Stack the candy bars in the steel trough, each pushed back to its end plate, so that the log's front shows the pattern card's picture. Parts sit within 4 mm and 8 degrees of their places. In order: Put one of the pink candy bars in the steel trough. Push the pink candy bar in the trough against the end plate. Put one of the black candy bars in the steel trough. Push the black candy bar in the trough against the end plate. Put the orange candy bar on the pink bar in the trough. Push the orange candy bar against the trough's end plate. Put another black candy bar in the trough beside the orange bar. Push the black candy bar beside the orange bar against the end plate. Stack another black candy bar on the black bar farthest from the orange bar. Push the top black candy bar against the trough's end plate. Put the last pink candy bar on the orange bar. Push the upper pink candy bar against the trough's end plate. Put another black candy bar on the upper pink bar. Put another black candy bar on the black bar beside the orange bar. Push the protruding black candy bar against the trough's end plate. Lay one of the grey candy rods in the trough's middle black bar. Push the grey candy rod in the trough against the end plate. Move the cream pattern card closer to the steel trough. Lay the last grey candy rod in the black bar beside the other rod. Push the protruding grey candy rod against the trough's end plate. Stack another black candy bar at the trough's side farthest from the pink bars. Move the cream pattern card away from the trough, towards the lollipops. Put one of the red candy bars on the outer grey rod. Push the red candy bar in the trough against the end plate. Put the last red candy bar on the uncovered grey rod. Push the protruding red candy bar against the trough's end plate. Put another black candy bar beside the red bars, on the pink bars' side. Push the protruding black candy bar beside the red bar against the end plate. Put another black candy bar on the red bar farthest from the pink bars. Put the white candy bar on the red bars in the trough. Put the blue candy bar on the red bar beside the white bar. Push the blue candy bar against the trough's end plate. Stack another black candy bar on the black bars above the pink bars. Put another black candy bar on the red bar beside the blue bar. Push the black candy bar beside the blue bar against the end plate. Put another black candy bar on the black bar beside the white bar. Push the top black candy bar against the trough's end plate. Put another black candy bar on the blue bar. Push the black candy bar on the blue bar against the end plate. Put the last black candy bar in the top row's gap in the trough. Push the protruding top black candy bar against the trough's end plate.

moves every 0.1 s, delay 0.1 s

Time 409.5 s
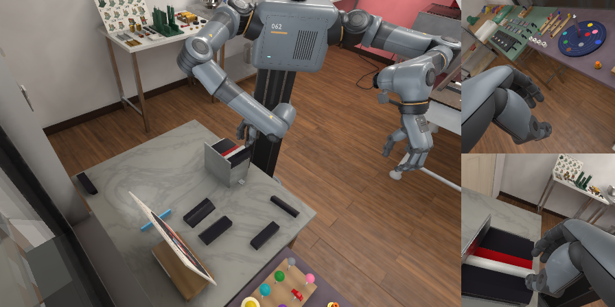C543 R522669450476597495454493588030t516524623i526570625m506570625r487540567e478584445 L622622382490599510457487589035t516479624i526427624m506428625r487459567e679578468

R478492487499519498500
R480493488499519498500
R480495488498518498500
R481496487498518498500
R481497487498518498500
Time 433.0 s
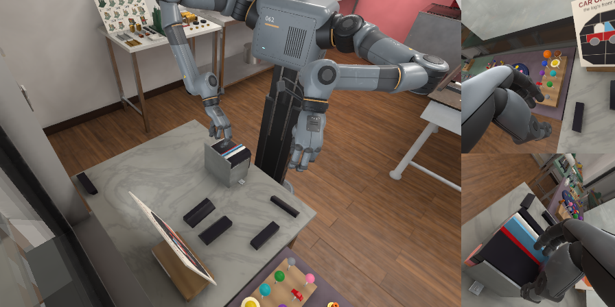C543 R498672454484598485569500427060t517508624i527585624m506586625r487540567e447561523 L551622380496599513506487599035t516479624i526427624m506428625r487459567e643579426

R493492497499502501500 L493510499500502500500t501506500i500495500m500494500
R484485495499504502500 L487521498499505499500t501511500i501489500m500489500
R474484494498506502500 L481528496499506499500t500516500i501484500m500484500
R465487495498508503500 L476533494498507499500t500518500i502483500m500483500
R457496499497510505500e498492515 L472538493498509499500t500516501i501484501m500482500
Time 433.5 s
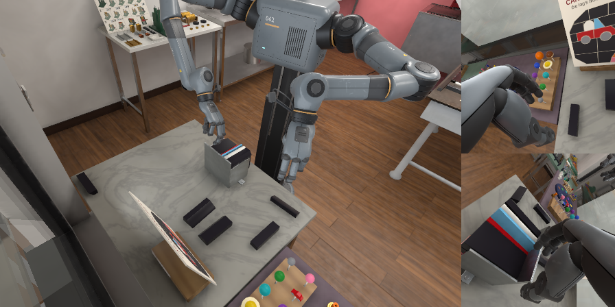C543 R489666452480597484563500423060t517508624i527585624m506586625r487540567e447557527 L545632378498599513513488598060t517491624i527414625m506415625r487459567e638583425

R453506504496512506500e496500516 L468541492498510499500t500518498i501486500m500482500
R457517511497514506500e495509513 L467542492497510500500t500513497i501490499m500487499
R462524517498516506500e494517513 L467542493497511500500t500508498i501493498m500492500
R471526522499517507500e495519510 L467542493497512500500m500497500
R481524526501516508500e496517508 L466541493497512500500
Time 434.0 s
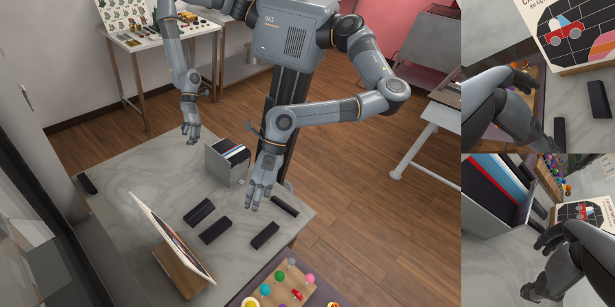C543 R466673457466593487541502409060t517508624i527585624m506586625r487540567e444559535 L527655374502600509532491594096t517512622i529396624m506393625r487459567e623595422

R487518527503515507500e497515509 L466542495497512500500
R489511526504514506500e497511512 L467542496496513500500
R486503522503511505500e498507516 L468542498496514500500
R483498517502508504500e499503517 L469543500496514500500
R489498510501505503500e499502512 L473543503496514501500
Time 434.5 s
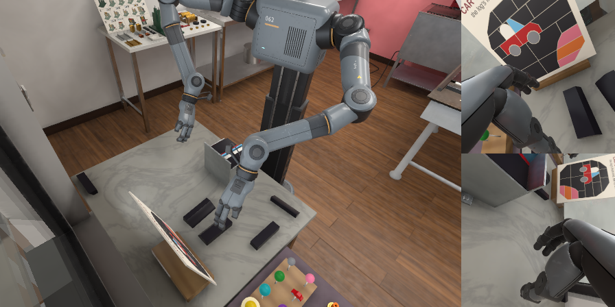C543 R457680471454589501516510402060t517508624i527585624m506586625r487540567e443566542 L509678372505600503555495584096t517513622i529394623m506393625r487459567e604605424

R497499503 L478540504496514501500
R500500499500500500500 L485535505497513501500
L491528505497510501500
L497517503498505501500
hold
